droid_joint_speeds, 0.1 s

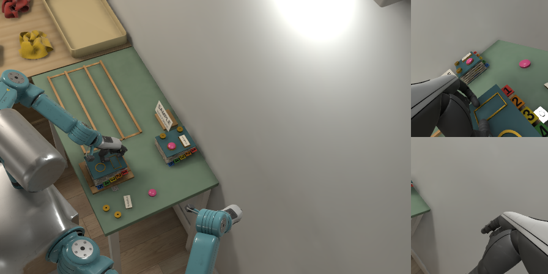R joints 74 83 -51 115 -107 77 -144, 468 -413 334, 0 0 -100, 100 -9 0, 72, tips 15 -12 123, 16 106 124, 6 44 74. L joints 74 46 -102 115 28 -53 78, 450 129 73, -4 -10 -99, -96 28 1, 16, tips 16 -25 108, 17 -66 108, 7 -45 63. Torso joints 332. Base. Camera -103 -664 1665, 47 33 -82, 70 -70 12

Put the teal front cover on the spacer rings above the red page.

[0.00, 0.00, 0.00, 0.00, 0.00, 0.00, 0.00, 0.26, 0.000, 0.000, 0.000, 0.000, 0.000, 0.000, 0.000, 0.000, 0.000, 0.00, -0.02, -0.06, -0.04, -0.05, 0.04, 0.05, 0.99, -0.002, 0.009, 0.012, -0.005, -0.026, 0.017, 0.000, 0.000, 0.000, 0.000, 0.000, 0.000, 0.00]
